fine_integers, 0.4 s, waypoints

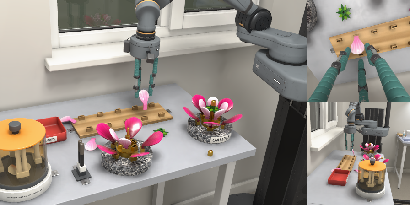R 589 -59 114, 1 1 -100, 77 64 1, 45. Base. Camera 950 1155 746, -28 -84 -47, -96 28 7
58908,-5920,11418,-13322,-28442,-229,4475,0,0,0

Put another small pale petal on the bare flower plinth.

61053,2090,17067,-19267,-24532,260,3355,-2,3,0
